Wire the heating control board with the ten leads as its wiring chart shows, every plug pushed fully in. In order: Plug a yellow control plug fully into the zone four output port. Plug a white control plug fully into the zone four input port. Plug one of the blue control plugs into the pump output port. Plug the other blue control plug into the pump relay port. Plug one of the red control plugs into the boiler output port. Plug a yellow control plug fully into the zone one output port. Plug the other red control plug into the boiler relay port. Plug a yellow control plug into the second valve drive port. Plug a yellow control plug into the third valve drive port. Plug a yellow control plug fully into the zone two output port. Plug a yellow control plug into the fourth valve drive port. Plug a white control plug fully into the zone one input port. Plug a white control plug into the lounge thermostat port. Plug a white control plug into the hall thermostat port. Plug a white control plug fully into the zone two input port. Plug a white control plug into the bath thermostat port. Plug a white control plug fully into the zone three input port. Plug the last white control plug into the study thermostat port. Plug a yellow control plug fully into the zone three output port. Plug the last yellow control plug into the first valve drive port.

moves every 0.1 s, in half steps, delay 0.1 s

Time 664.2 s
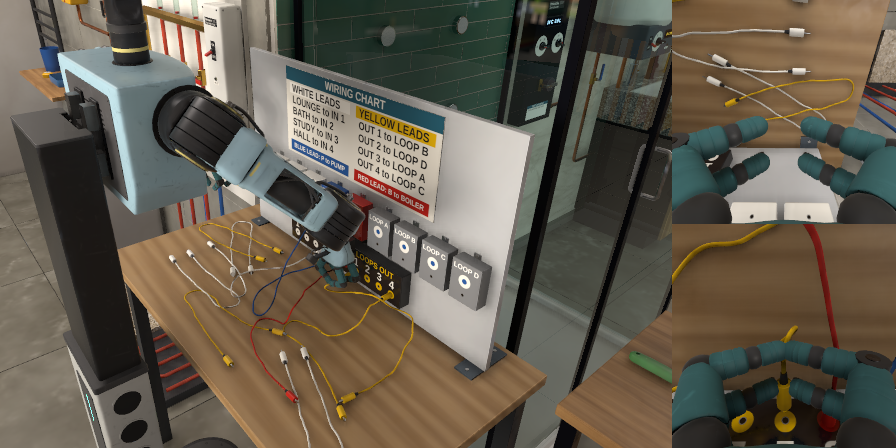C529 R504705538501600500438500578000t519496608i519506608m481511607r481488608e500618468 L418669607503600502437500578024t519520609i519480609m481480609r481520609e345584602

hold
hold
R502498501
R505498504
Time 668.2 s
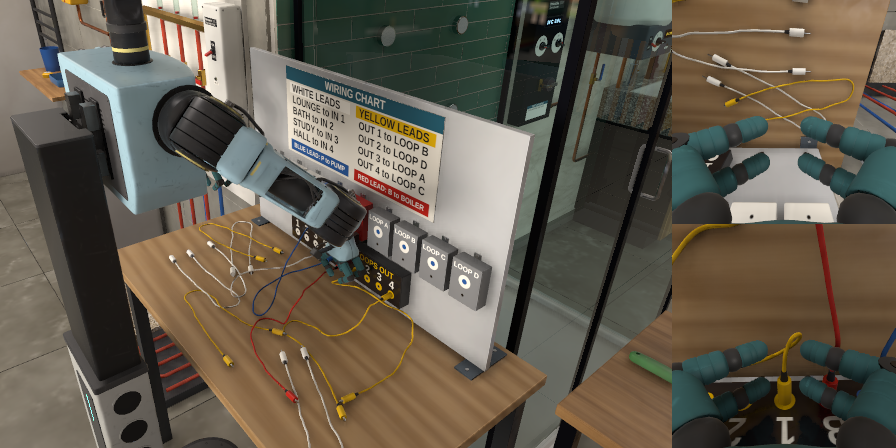C529 R506701540502600502439500580025t519480609i519520609m481521610r481480609e502616468 L418669607503600502437500578024t519520609i519480609m481480609r481520609e345584602

R441476379502572501500
R442488359500584503500
R443496344499588504500
R444498340499590507500
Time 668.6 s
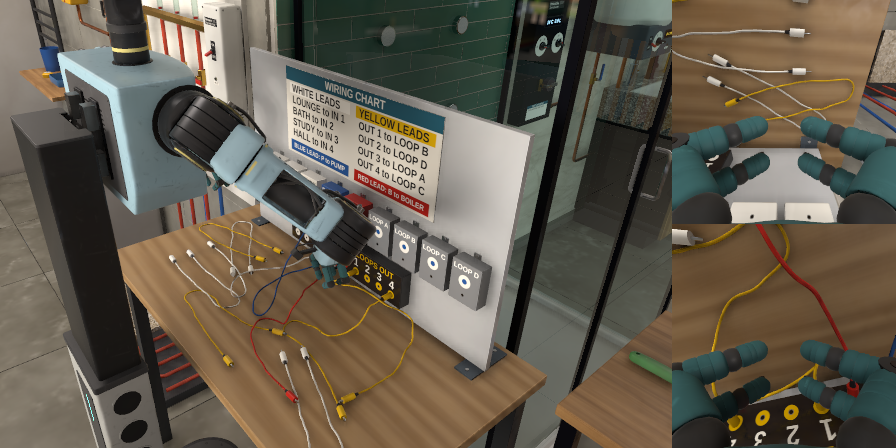C529 R498696524504600502468499595025t519480609i519520609m481520609r481480609e504617451 L418669607503600502437500578024t519520609i519480609m481480609r481520609e345584602

R445500338499590507500
R445502338501590506500
R443502337499590504500
R443502337499590504500
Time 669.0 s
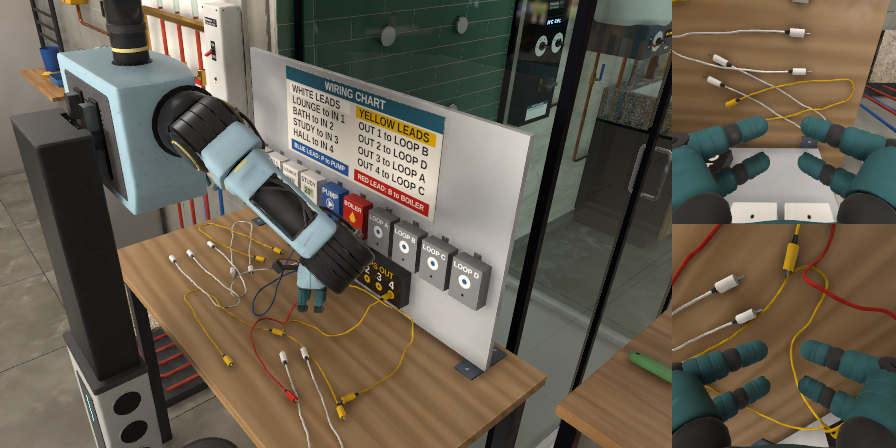C529 R489696499502600502516498599025t519480609i519520609m481520609r481480609e502614428 L418669607503600502437500578024t519520609i519480609m481480609r481520609e346585602

R445506338498590506500
R447512339499588507500
R453532363501576506500
R465560400500556503500
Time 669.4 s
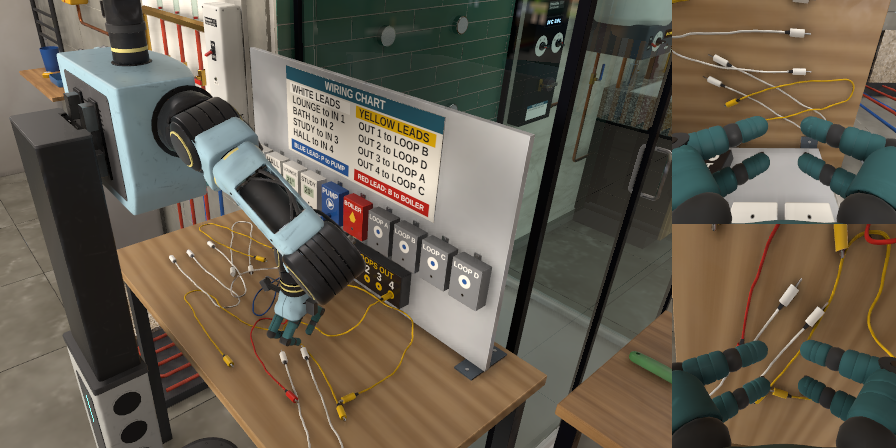C529 R481697474500600501561499579025t519480609i519520609m481520609r481480609e497603409 L418669607503600502437500578024t519520609i519480609m481480609r481520609e346585602

R478574441499532502500e487512494
R488568473
R496548489
R498526496500502500500
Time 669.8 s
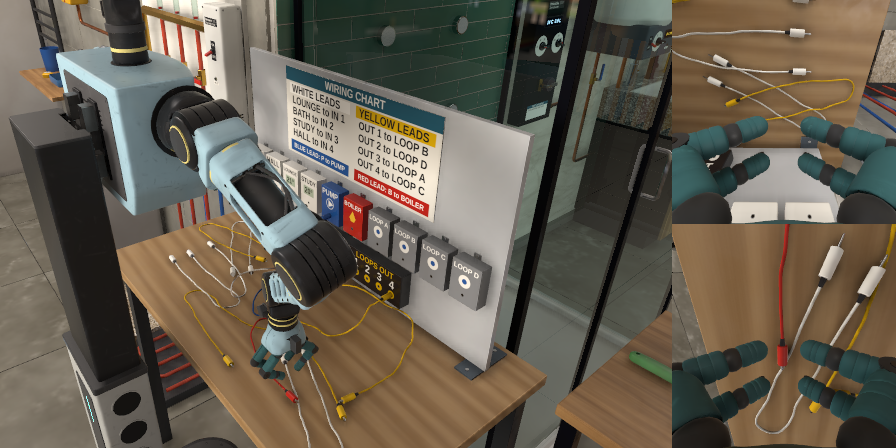C529 R476707461499600502579500561025t519480609i519520609m481520609r481480609e494602406 L418669607503600502437500578024t519520609i519480609m481480609r481520609e346585602

hold
hold
hold
hold
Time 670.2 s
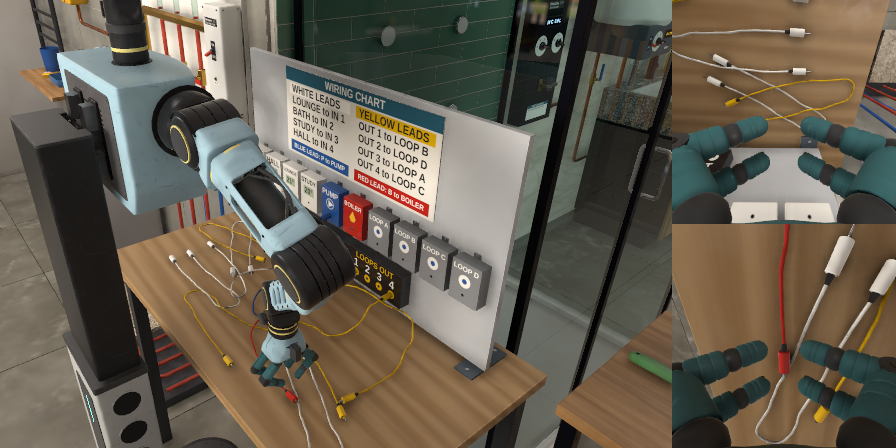C529 R476710461499600502579500561025t519480609i519520609m481520609r481480609e494603406 L418669607503600502437500578024t519520609i519480609m481480609r481520609e346585602

hold
hold
R498508499
R497518500
R496536502500498500500
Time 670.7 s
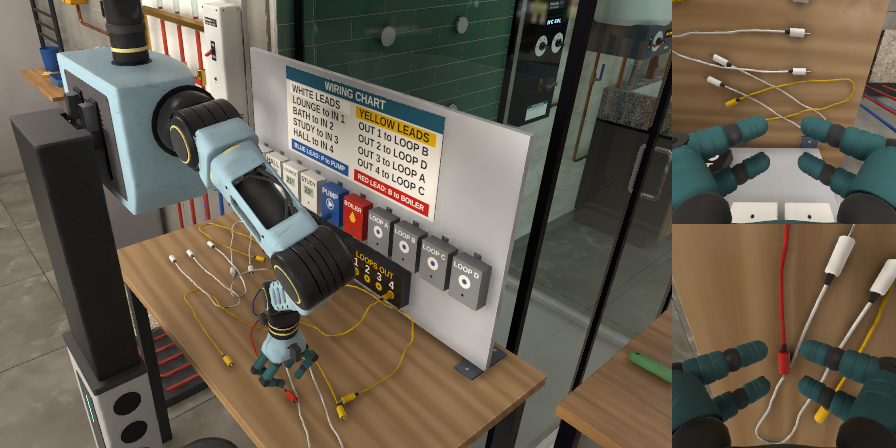C529 R476711461499600501580500561025t519480609i519520609m481520609r481480609e494604406 L418669607503600502437500578024t519520609i519480609m481480609r481520609e346585602

R495548503
R496554502
R497550500
R498538499
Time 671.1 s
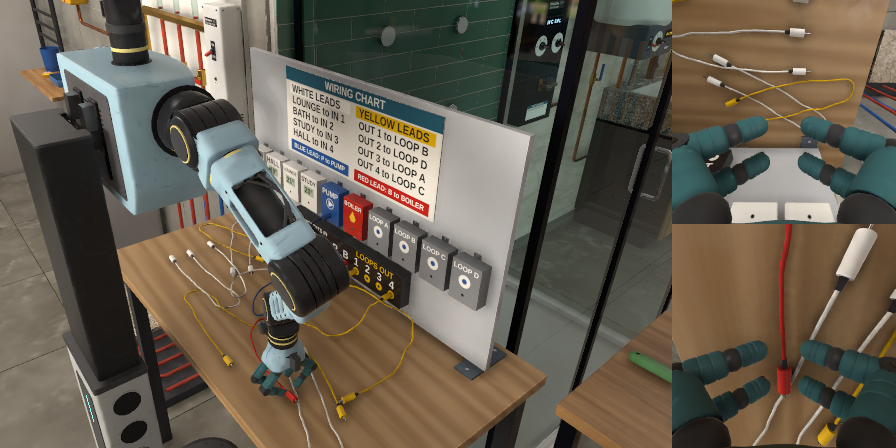C529 R476718461499600501579500561025t519480609i519520609m481520609r481480609e492608409 L418669607503600502437500578024t519520609i519480609m481480609r481520609e346585602

R498524499
R498512499
hold
hold
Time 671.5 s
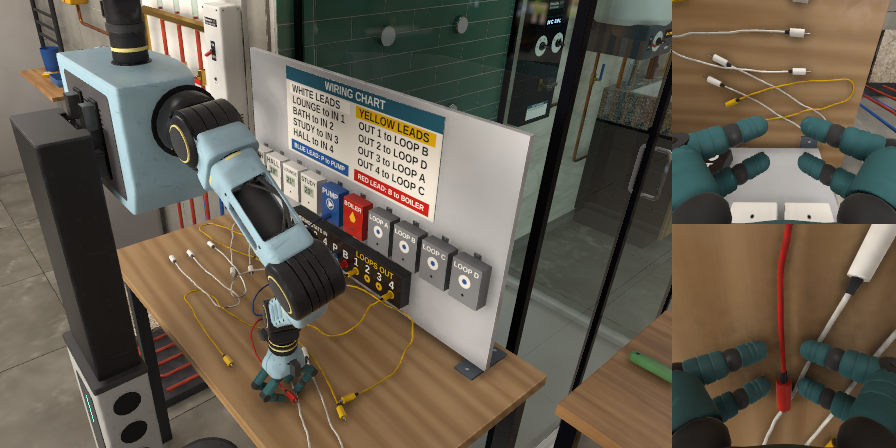C529 R476722462499600501579500561024t519480609i519520609m481520608r481480609e491611410 L418669607503600502437500578024t519520609i519480609m481480609r481520609e346585602

hold
Rt500505500i500495500m500496501r500504501
hold
Rt500505500i500495500m500501501r500504501
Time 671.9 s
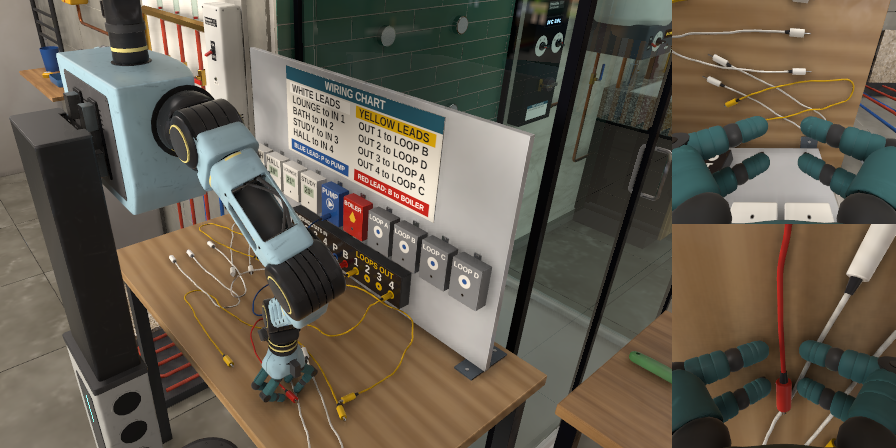C529 R476722462499600501579500561020t519482609i519518609m481518608r481482608e491611410 L418669607503600502437500578024t519520609i519480609m481480609r481520609e346585602

Rt500505500i500495500r500504501
Rt500505500i500495500r500504500
Rt500505500i500495500r500504500
R501504498t500505501i500495501r500504501
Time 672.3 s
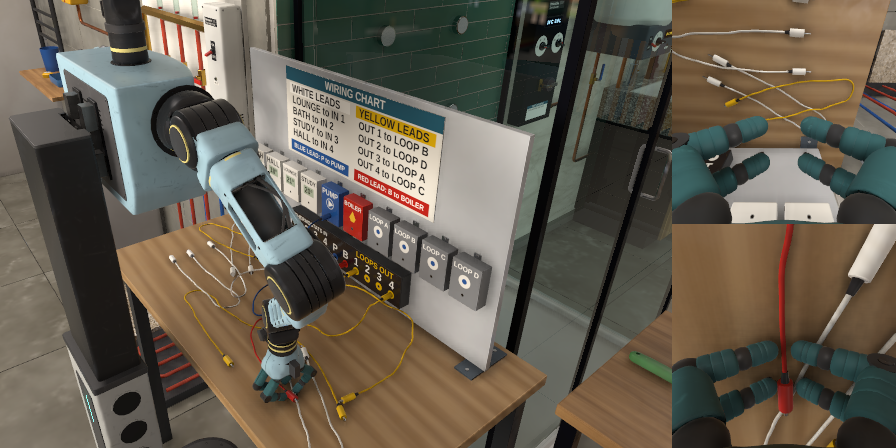C529 R475722462499600501579500561008t519489609i519512609m481518607r481487608e491612410 L418669607503600502437500578024t519520609i519480609m481480609r481520609e346585602

Rt500505501i500496501r500504501
Rt500505500i500496500r500504501
Rt500505500i500495500r500499501
Rt500505500
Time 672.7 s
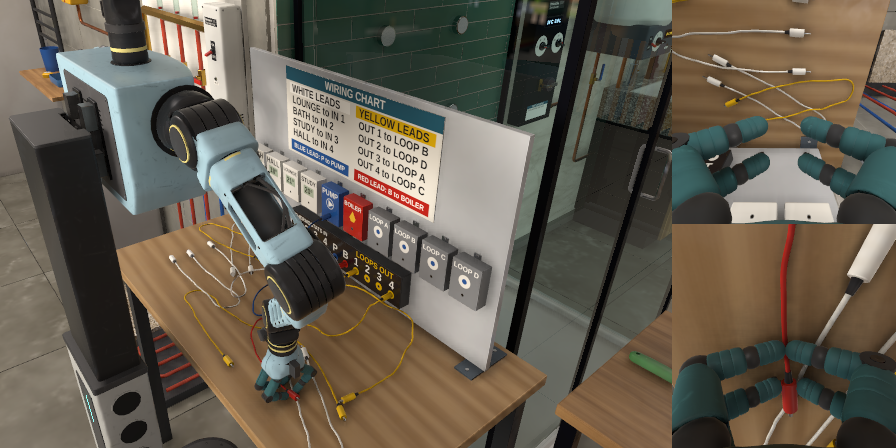C529 R475722462499600501579500561000t519494609i519509609m481519608r481491608e491611410 L418669607503600502437500578024t519520609i519480609m481480609r481520609e346585602

Rt500502498i500496497m500497499r500503498
Rt500507494i500488491m500488494r500512492
Rt500512489i500482483m500482487r500518485
Rt500513488i500481481m500481485r500518483
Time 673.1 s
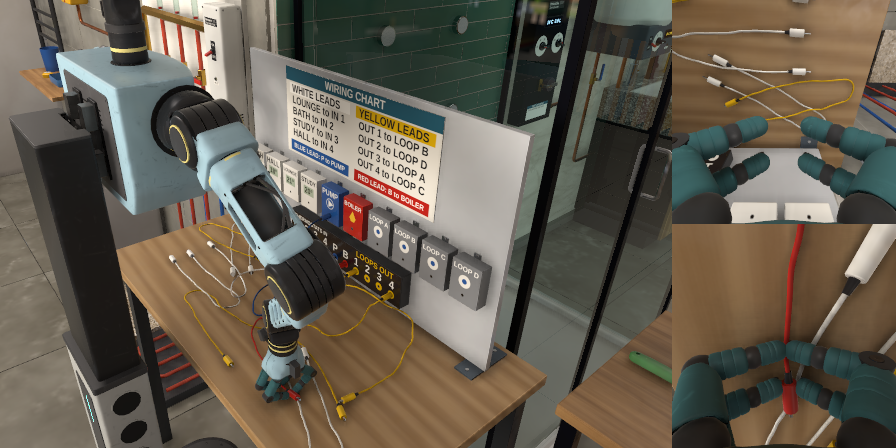C529 R476722462499600502579500561000t519495609i519508609m481517607r481492608e491611410 L418669607503600502437500578024t519520609i519480609m481480609r481520609e346585602

Rm500482486
Ri500482483r500517484
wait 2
R500496497
R500486497
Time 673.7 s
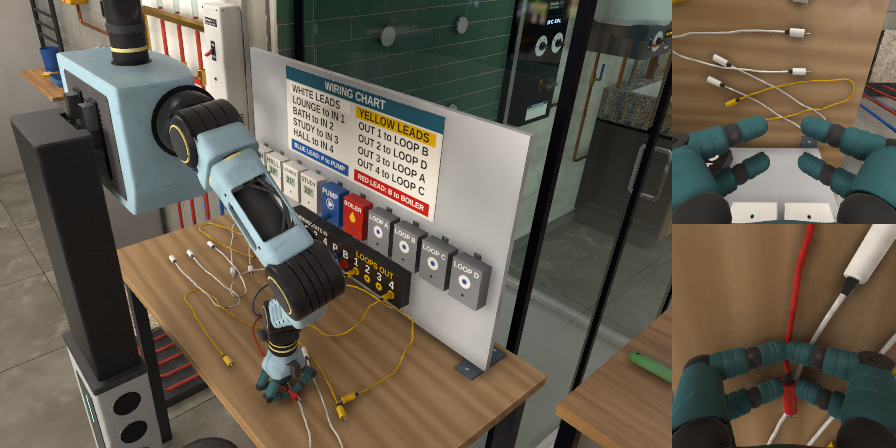C529 R476722462499600501579500561000t519496608i519507608m481516607r481493607e491612410 L418669607503600502437500578024t519520609i519480609m481480609r481520609e346585602

R500466497
R498448499
R498436499
R498434499
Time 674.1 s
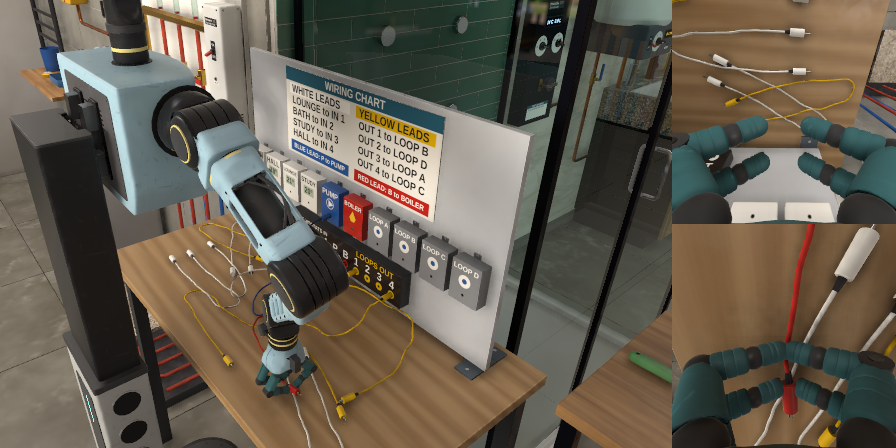C529 R476717461499600501579500561000t519496608i519507608m481516607r481493607e492609409 L418669607503600502437500578024t519520609i519480609m481480609r481520609e346585602

R500444497
R500458497
hold
hold
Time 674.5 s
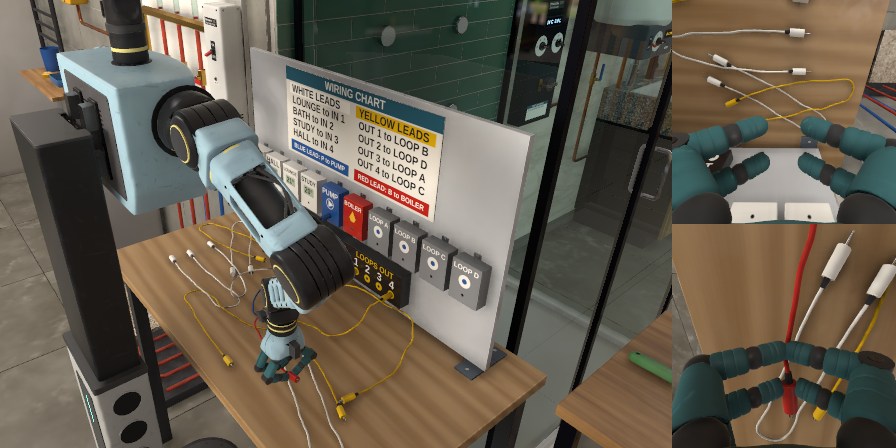C529 R476708461499600501579500561000t519496608i519507608m481516607r481493607e494603406 L418669607503600502437500578024t519520609i519480609m481480609r481520609e346585602

R498496499
hold
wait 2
R503490505500498500500
R512480514500496500500
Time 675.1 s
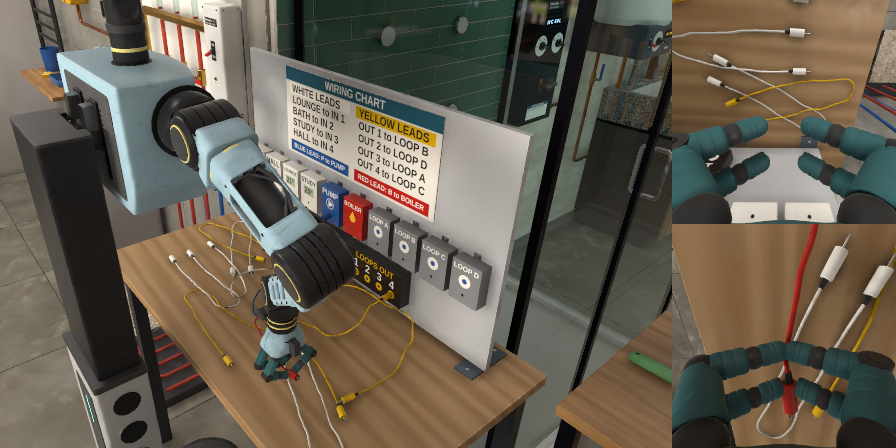C529 R476707461499600501579500561000t519496608i519507608m481516607r481493607e494602406 L418669607503600502437500578024t519520609i519480609m481480609r481520609e346585602

R525456533500490497500
R538434551498484496500
R552412570497478495500
R562396586495474493500
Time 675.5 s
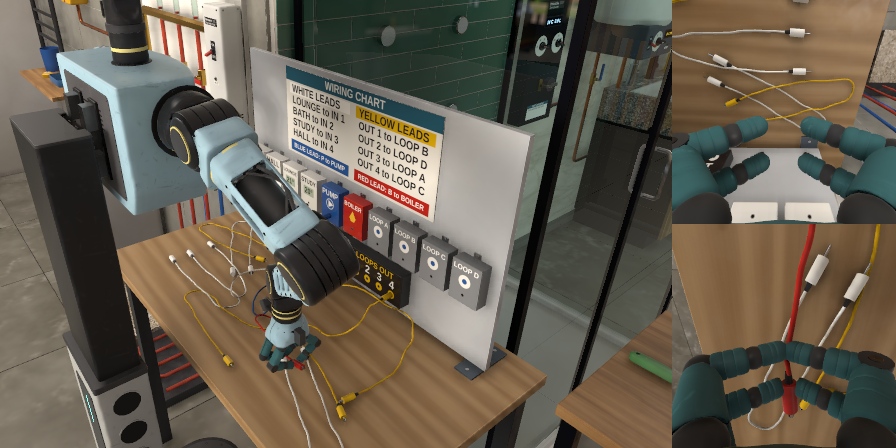C529 R479702466499600501576500565000t519496608i519507608m481516607r481493607e495601406 L418669607503600502437500578024t519520609i519480609m481480609r481520609e346585602

R562394601494462495500
R558400613497450495500e538522564
R545420623497434498500
R531442627498422496500i500482483
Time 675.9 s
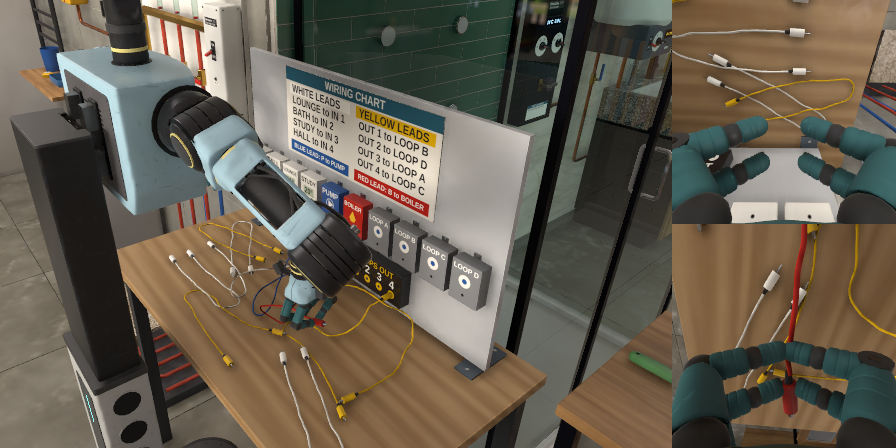C529 R489686480503600499563499578000t519496608i519507608m481516607r481493607e500602412 L418669607503600502437500578024t519520609i519480609m481480609r481520609e346585602

R520462629498414499500
R513472628498410499500
R511476627499410502500
R510478626499410504500
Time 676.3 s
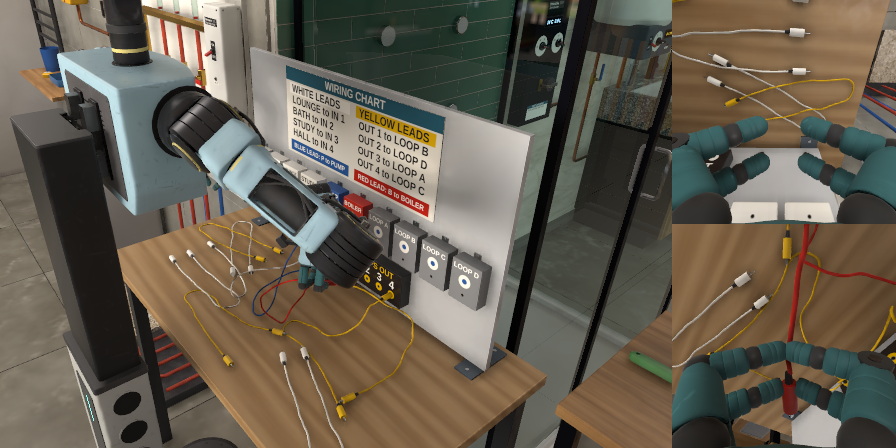C529 R494678501504600499523500597000t519496608i519507608m481516607r481493607e505609428 L418669607503600502437500578024t519520609i519480609m481480609r481520609e346585602

R508478624499412507500
R508478624498414509500
R508478622498414509500
R509480617500418510500
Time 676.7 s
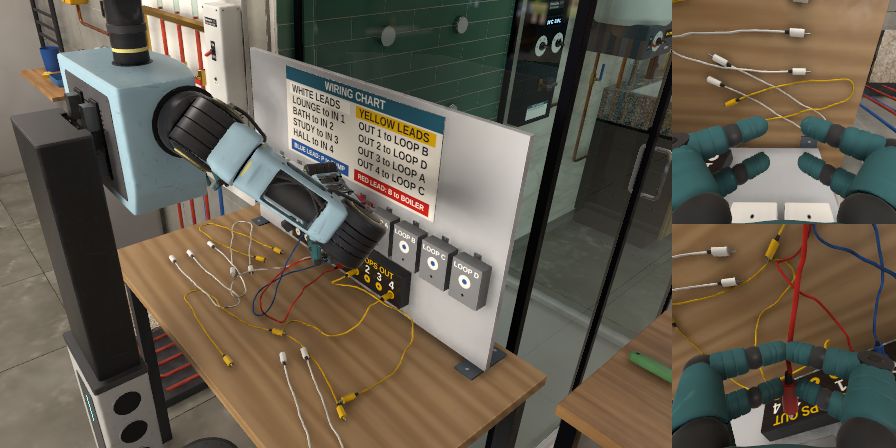C529 R495675521501600499475501597000t519496608i519507608m481516607r481493607e508612447 L418669607503600502437500578024t519520609i519480609m481480609r481520609e346585602

R521490596500440510500
R531502571498468509500
R533508542497490507500
R527506524497500507500
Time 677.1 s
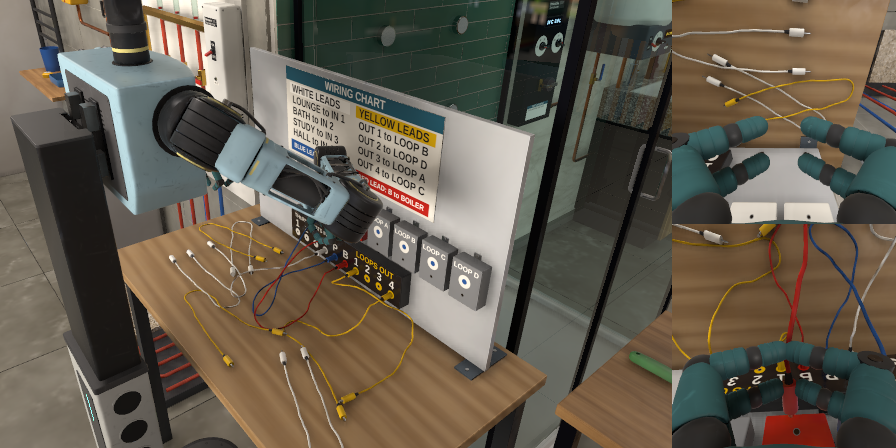C529 R498674538496600496442501581000t519496608i519507608m481516607r481493607e508611464 L418669608503600502437500578024t519520609i519480609m481480609r481520609e345585602

hold
R507500503
R501500498500502500500
hold
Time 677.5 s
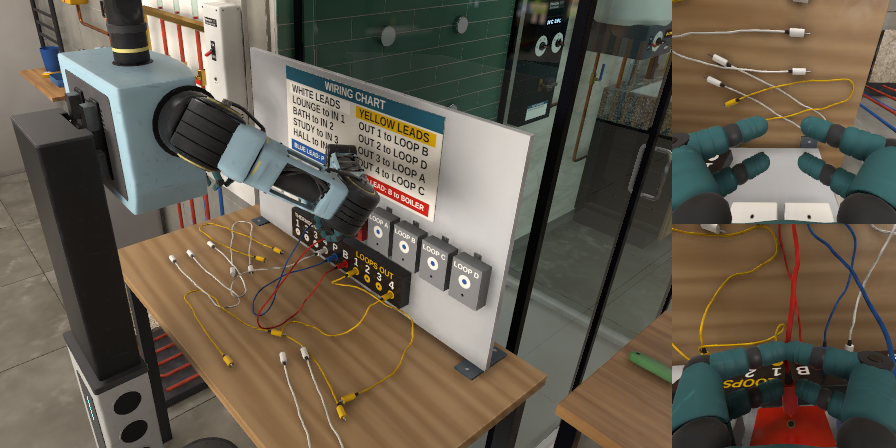C529 R501674541492600494442500581000t519496608i519507608m481516607r481493607e507610468 L418669607503600502437500578024t519520609i519480609m481480609r481520609e345585602

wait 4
R501500496
hold
hold
hold
R503500500
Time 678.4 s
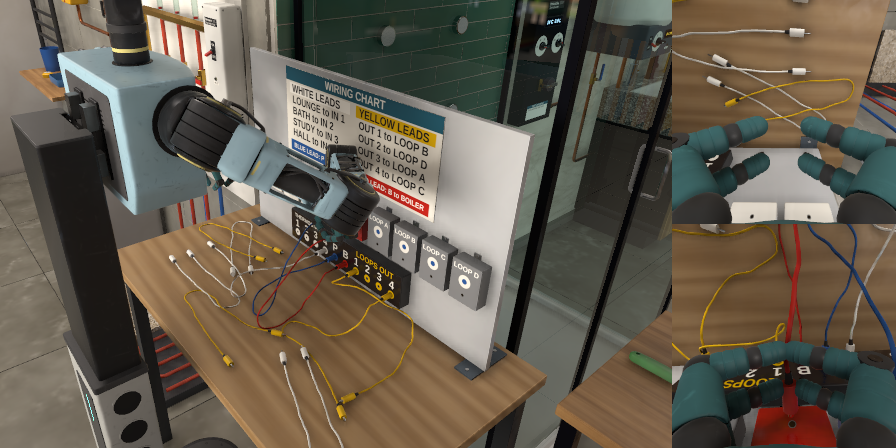C529 R501675541492600494442500582000t519496608i519507608m481516607r481493607e507610468 L418669607503600502437500578024t519520609i519480609m481480609r481520609e345585602

R506502502
R506502505
R509500505
R509498505
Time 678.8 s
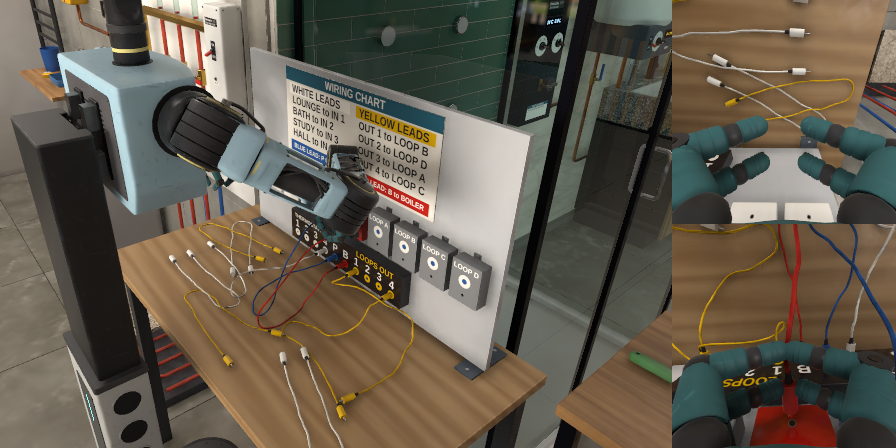C529 R502675542492600494442500582000t519496608i519507608m481516607r481493607e507610469 L418669607503600502437500578024t519520609i519480609m481480609r481520609e345585602

R511498506
R511498506
R511498506
R511496506
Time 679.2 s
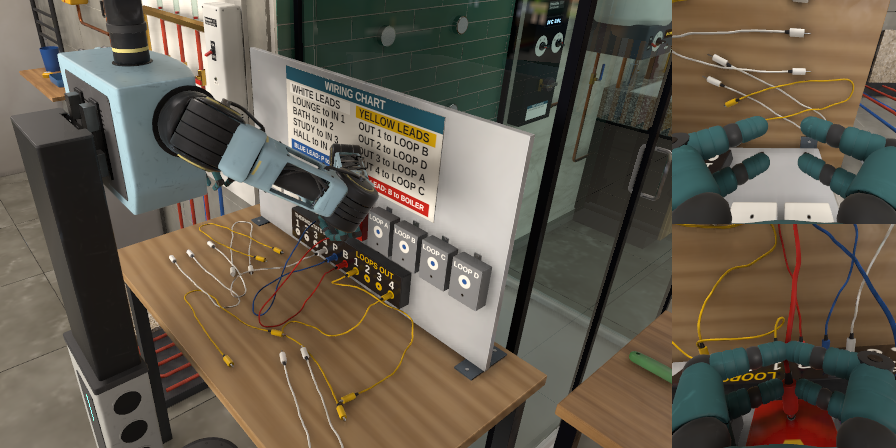C529 R504675543492600494442500582000t519496608i519507608m481516607r481493607e506610470 L418669607503600502437500578024t519520609i519480609m481480609r481520609e345585602

R514496508
R517496511
R521496512
hold
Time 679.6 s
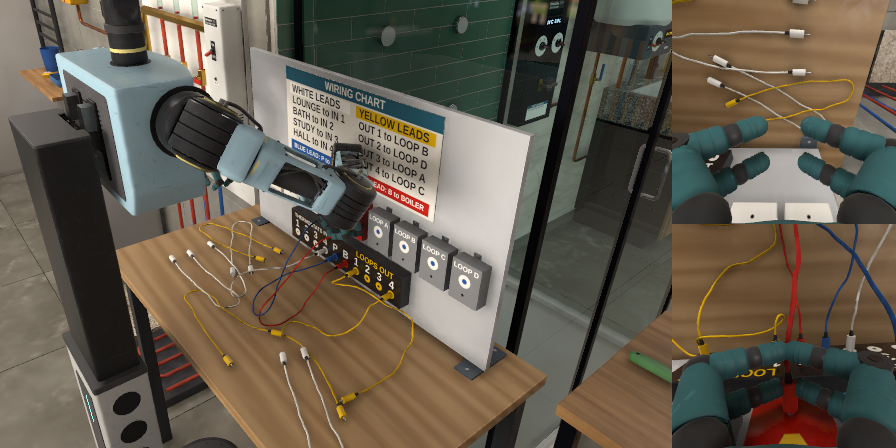C529 R505675544492600494442500581000t519496608i519507608m481516607r481493607e506609472 L417669607503600502437500578024t519520609i519480609m481480609r481520609e346585602

hold
R504498501
R498500496
R498500496
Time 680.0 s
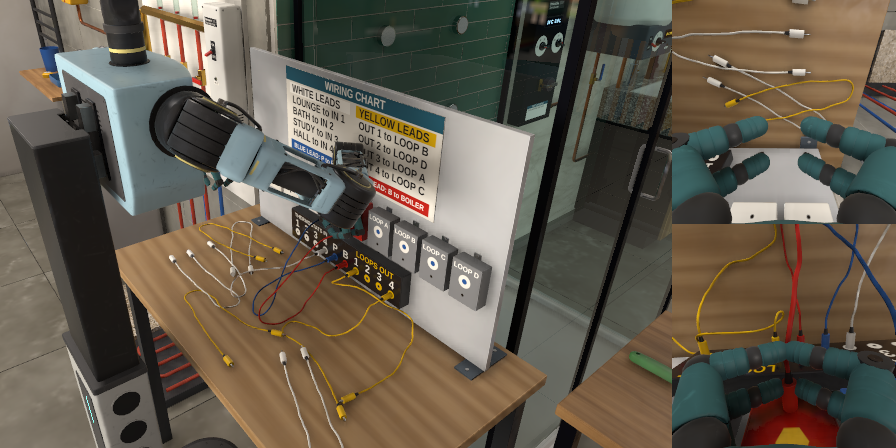C529 R505674545493600494442500581000t519496608i519507608m481516607r481493607e506609473 L417669607503600502437500578024t519520609i519480609m481480609r481520609e346585602

hold
hold
hold
hold
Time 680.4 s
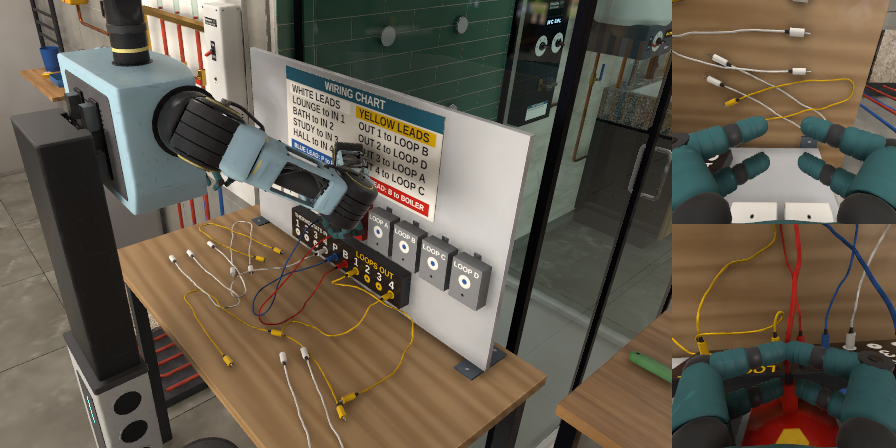C529 R505675545493600494442500582000t519496608i519507608m481516607r481493607e506609472 L418669607503600502437500578024t519520609i519480609m481480609r481520609e346585602

Rt500505494i500488489m500487491r500511490
Rt500494499i500501497m500496498r500498498
Rt500486501i500512501m500503502r500488502
Rt500485502i500514502m500504502r500487502
Rt500488502i500512502m500505502r500488502
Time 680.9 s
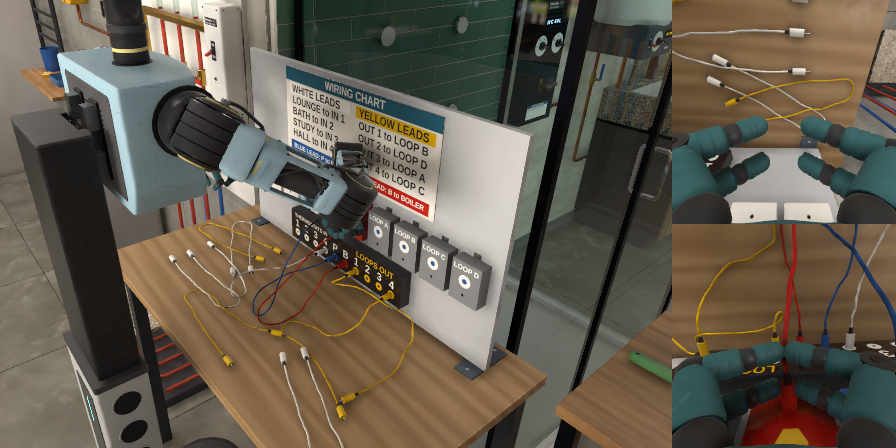C529 R505674545492600494442500582003t519490607i519509607m481516607r481489607e506609472 L418669607503600502437500578024t519520609i519480609m481480609r481520609e345585602

R499500494t500495501i500506501r500495501
Rt500499500i500502500r500499500
Rm500500501
Rm500499500
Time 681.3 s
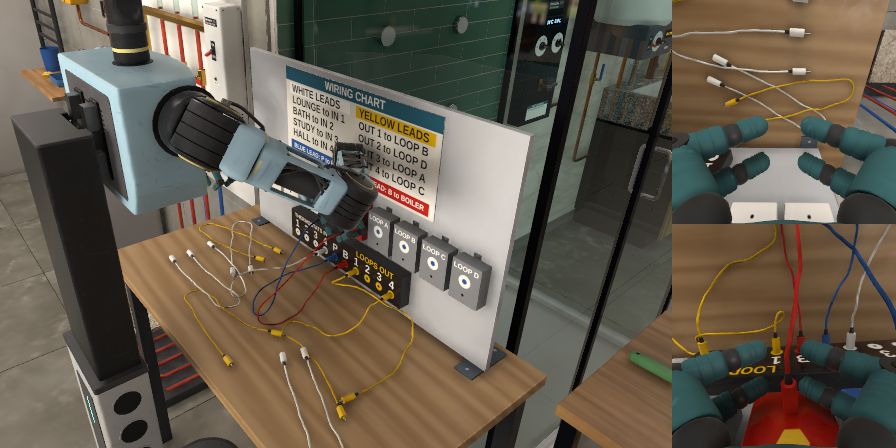C529 R505675545492600494442500582025t519479609i519521609m481521609r481479609e506609472 L418669607503600502437500578024t519520609i519480609m481480609r481520609e345585602

R500498497
R497490495502500497500
R492482488506502492500e512492482
R480470477511514483500
R472466462513528480500
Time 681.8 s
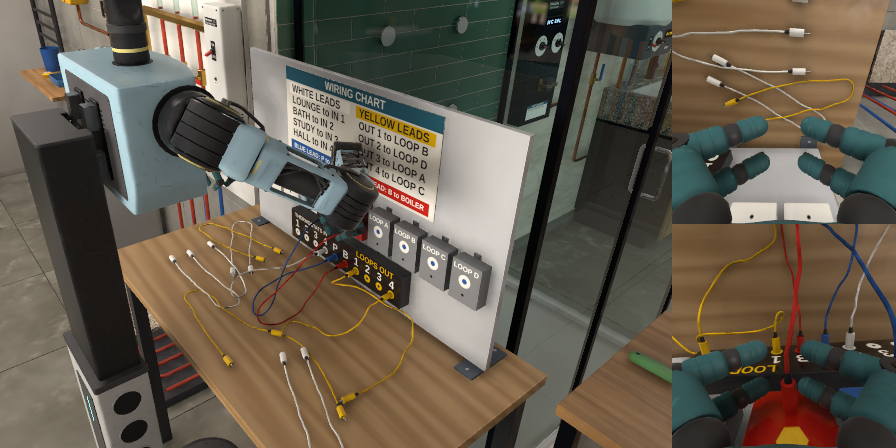C529 R505674544494600495442500582025t519480609i519520609m481520609r481479609e507609471 L418669607503600502437500578024t519520609i519480609m481480609r481520609e345585602

R469478449511550483500
R472496439505570491500
R482508432502584497500
R493512428500592500500
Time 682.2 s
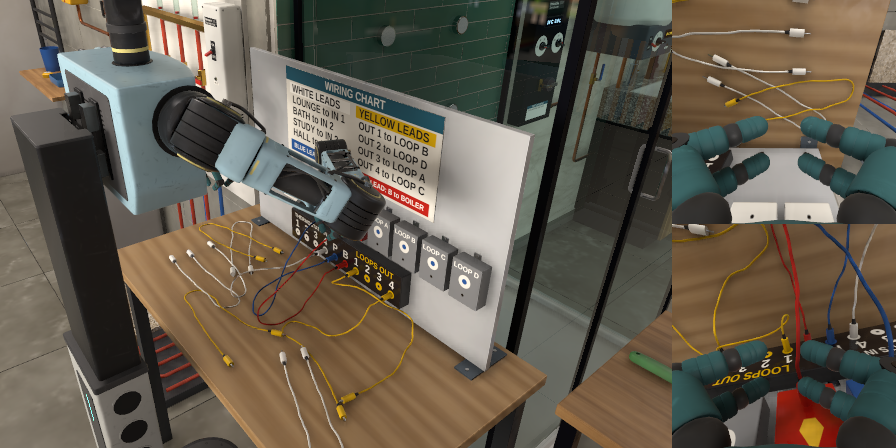C529 R501670538503600502462500592025t519480609i519520609m481520609r481480609e509610461 L418669607503600502437500578024t519520609i519480609m481480609r481520609e345584602

R503512423499592502500
R510510421500594503500
R514508419500592503500
R514508419500592503500
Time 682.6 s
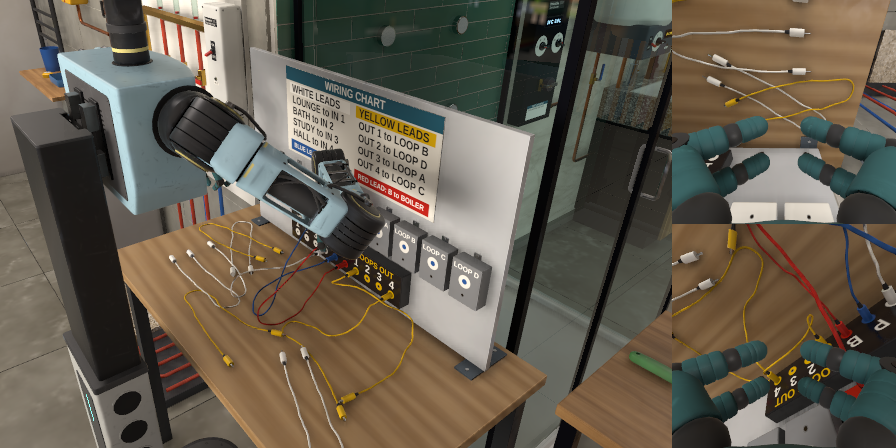C529 R501672527503600500511500599025t519480609i519520609m481520609r481480609e508613451 L418669607503600502437500578024t519520609i519480609m481480609r481520609e345585602

R515508417499592502500
R515508417499594502500
R517508418499594502500e490484426
R518506417502594501500
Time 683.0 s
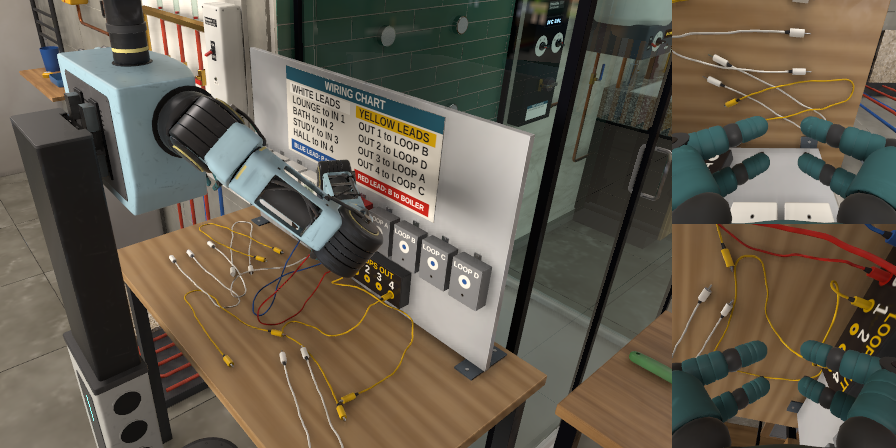C529 R503673514502600499559500581025t519480609i519520609m481520609r481480609e506613438 L418669607503600502437500578024t519520609i519480609m481480609r481520609e345585602

R516506416502592501500
R517506411502592501500
R518508410500592500500
R520508408500592500500
